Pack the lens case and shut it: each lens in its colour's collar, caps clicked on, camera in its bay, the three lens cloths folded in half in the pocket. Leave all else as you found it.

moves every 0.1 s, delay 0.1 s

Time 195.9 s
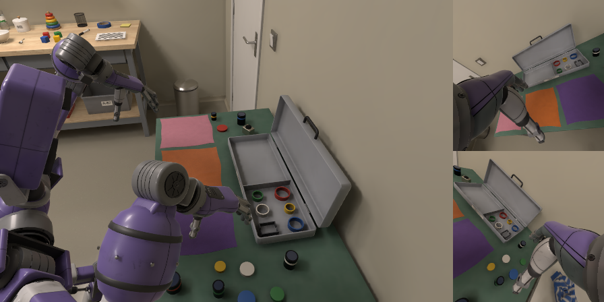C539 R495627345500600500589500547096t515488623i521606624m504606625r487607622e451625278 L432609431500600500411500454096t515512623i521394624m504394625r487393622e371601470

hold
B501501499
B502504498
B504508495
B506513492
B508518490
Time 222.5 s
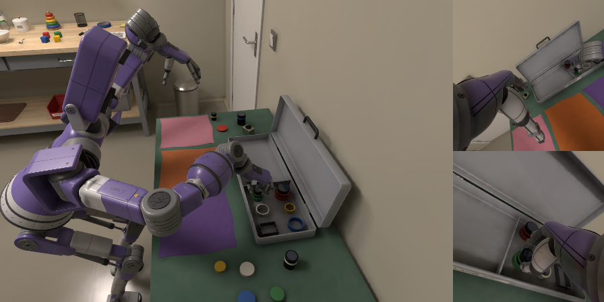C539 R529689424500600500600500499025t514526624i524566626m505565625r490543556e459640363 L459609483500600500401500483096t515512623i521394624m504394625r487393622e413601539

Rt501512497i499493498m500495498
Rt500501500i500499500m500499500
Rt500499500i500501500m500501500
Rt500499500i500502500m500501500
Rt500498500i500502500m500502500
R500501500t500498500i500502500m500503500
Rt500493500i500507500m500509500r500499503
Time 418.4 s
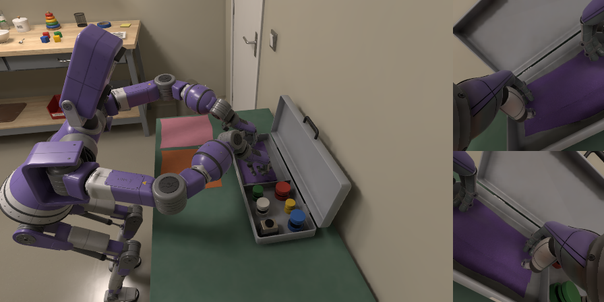C539 R532693452508600501598492517015t515532624i524562625m506562625r490540566e459650386 L524693497508600501402508483016t515469624i524438625m506437625r490460566e433641535

R499503500
L500500500
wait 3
R500501500 L500501500
hold
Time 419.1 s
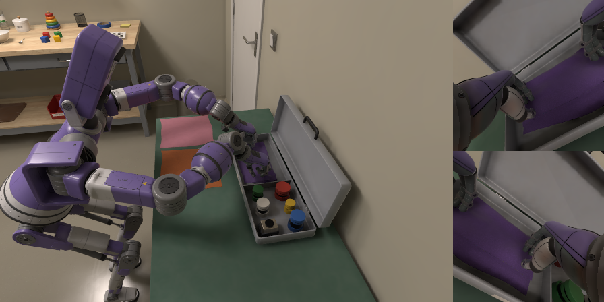C539 R531694452507600501598493517015t515532624i524562625m506562625r490540566e459651386 L524694497507600501402507483016t515469624i524438625m506437625r490460566e433642535

R500502500 L500502500
hold
hold
R500501500 L500501500
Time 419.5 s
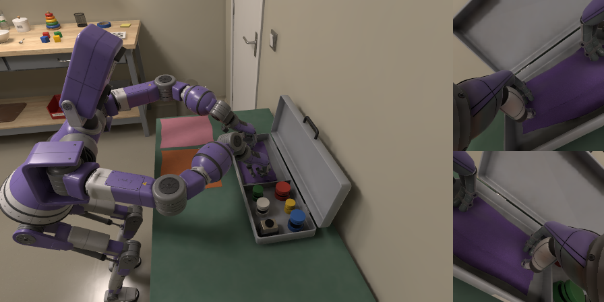C539 R531695452507600501598493517015t515532624i524562625m506562625r490540566e459651386 L524694497507600501402507483016t515469624i524438625m506437625r490460566e433642535

hold
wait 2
R500501500 L500501500
R499501500t500499500 L500502500
R498501499 L499502499
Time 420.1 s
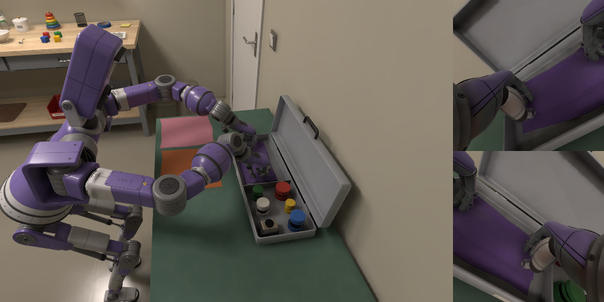C539 R531695452507600501598493517015t515532624i524562625m506562625r490540566e459651386 L524695497507600501402507483016t515469624i524438625m506437625r490460566e433643535

R497501499 L498501499
R497501499 L497501500
R496501499 L497501500t501501501
R496501499 L497501499
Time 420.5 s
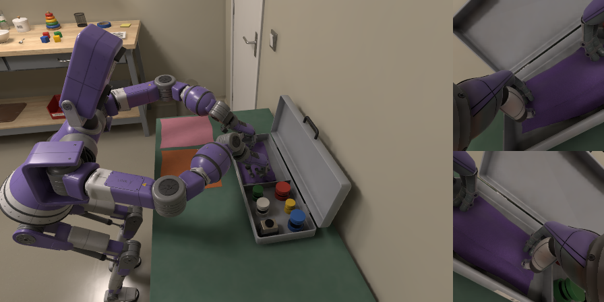C539 R530695452507600501598493517015t515532624i524562625m506562625r490540566e459651385 L523695497507600501402507483015t515468624i524438625m506437625r490460566e433643535

R496501499t500498501 L497501499
Lt501503501
R498501500 L498501500
hold
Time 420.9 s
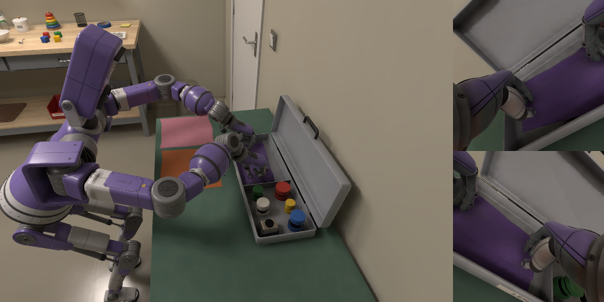C539 R529695451507600501598493517015t515532624i524562625m506562625r490540566e459651384 L522695496507600501402507483014t515467624i524438625m506437625r490460566e433643536

hold
Lt500503500
Rt500497500
Lt500503500
hold
Lt499503501
Rt500498501
hold
R500499500 L500499500
R500496500 L500497500
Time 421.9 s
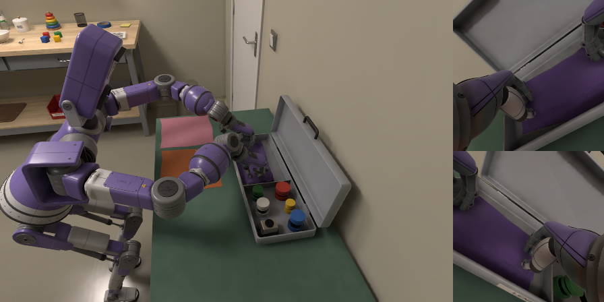C539 R528695451507600501598493517016t515531624i524562625m506562625r490540566e459651384 L521695496507600501402507483016t515469624i524438625m506437625r490460566e432643536

R500493500 L500493500
R500490500t501500500 L500490500t500499500
R500489500t500501499 L500489500
R500490500t500502499 L500490500t500498499
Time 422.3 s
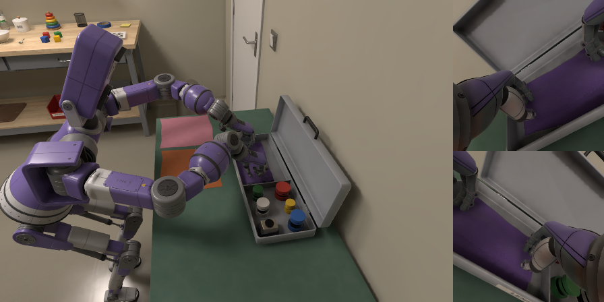C539 R528693451507600501598493517017t515530625i524562625m506562625r490540566e459650383 L521692496507600501402507483018t515471625i524438625m506437625r490460566e432642536

R501492500 L501492500
R500494500 L501494500
hold
R500499500 L500499500
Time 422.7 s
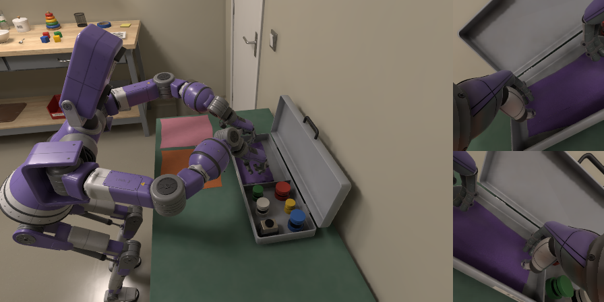C539 R528689451507600501598493517016t515531624i524562625m506562625r490540566e459648383 L522689496507600501402507483016t515469624i524438625m506437625r490460566e432640536

hold
hold
R497490501t500497500i500504500m500504500 L497490500t500504500i500496500m500496500
R493480501t500491500i500509500m500509500 L493481500t500509500i500491500m500491500
R483474500t500486500i500514500m500514500 L484474500t500514500i500486500m500486500e492485510
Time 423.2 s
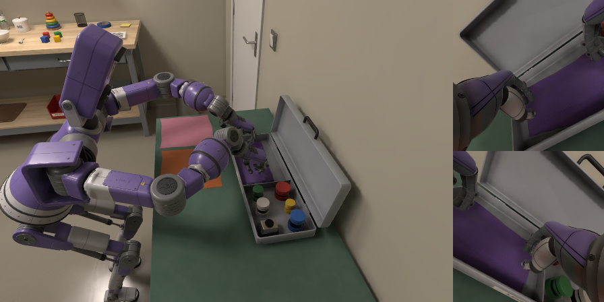C539 R528688451507600501598493517017t515531624i524563625m506563625r490540566e459648383 L521688496507600501402507483018t515470624i524437625m506436625r490460566e432640537

R473478498t500486500i500513500m500513500 L474477499t500513500i500487500m500487500e488485515
R465486496500501501500 L466485497500501501500m500492500e484487519
R460493496t500496500 L461494496
R457498496 L458499496500501502500
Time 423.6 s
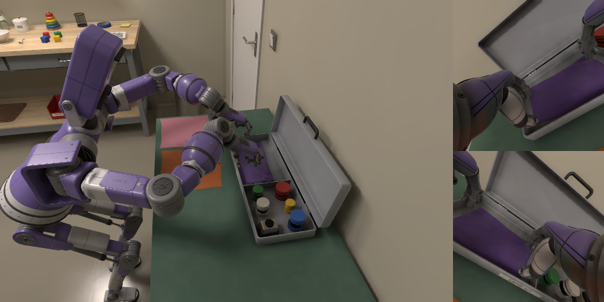C539 R518679451507600501598493517048t515515624i524578625m506578625r490540566e458644378 L512679496508600501402508483048t515485624i524421625m506421625r490460566e427634542

R457500496 L458500496
R457502495499501502500 L458501496500501502500
R457505495 L458504496
R459508496500501502500 L460508496500501501500e484500515
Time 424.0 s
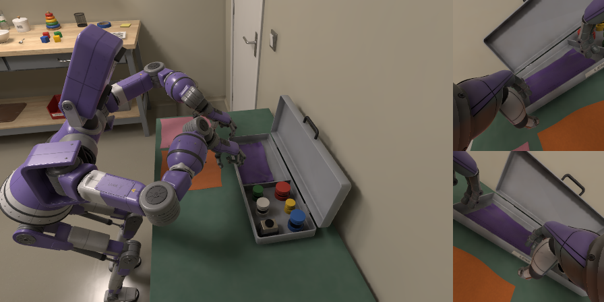C539 R501679449507600501599493516050t515514624i524579625m506579625r490540566e456644371 L495679494506600501401507485050t515486624i524421625m506420625r490460566e420634550

R459511496500501502500 L460511495500502501500e485500513
R459513496499502502500 L460512495500502502500
R460513496 L461513495
R463513496 L464513496499501502500
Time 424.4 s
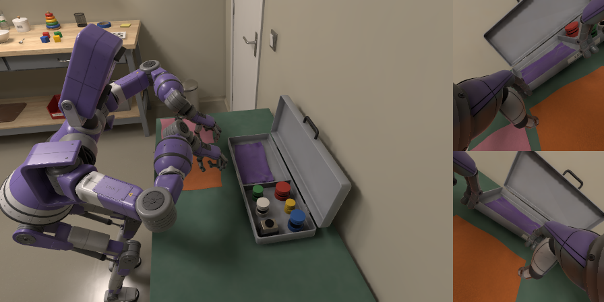C539 R484682447505600501599495514050t515514624i524579625m506579625r490540566e454645368 L478682492506600501401506487050t515486624i524421625m506420625r490460566e414634556

R467511496500501501500 L468511496
R472510497 L474509497500501501500
R479507498500501502500 L480506498e495499504
R488504499 L489504499500501501500
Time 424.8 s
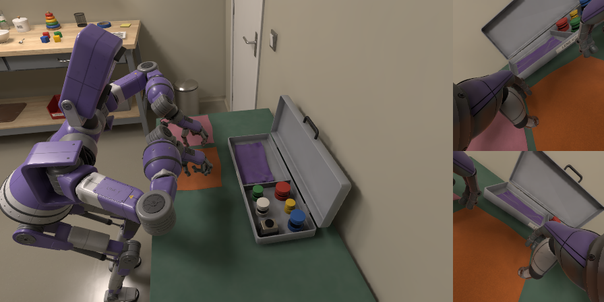C539 R470687446505600501599495513050t515514624i524579625m506579625r490540566e454648367 L465687491505600500401505488050t515486624i524421625m506420625r490460566e410637559

hold
L500500500
hold
hold
